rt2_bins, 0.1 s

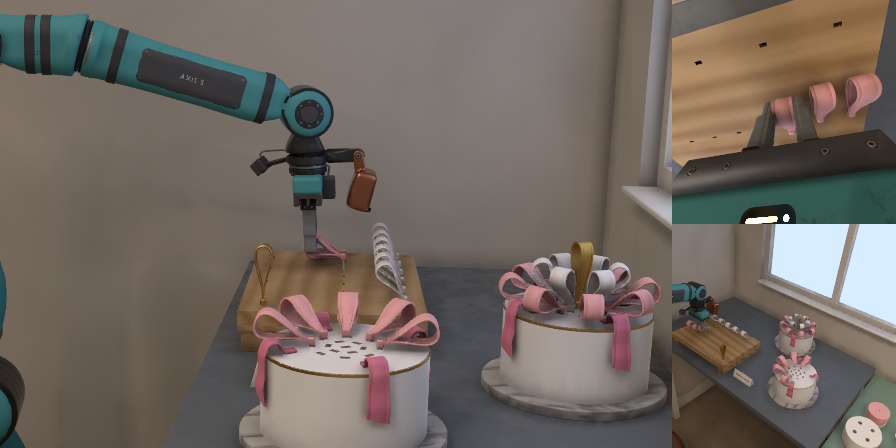R 607 -96 109, 6 -2 -100, 34 94 0, 23. Base. Camera 38 -1865 521, 32 93 -20, 95 -32 3

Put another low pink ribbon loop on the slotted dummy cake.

0 126 124 143 128 127 132 208 128 128 128
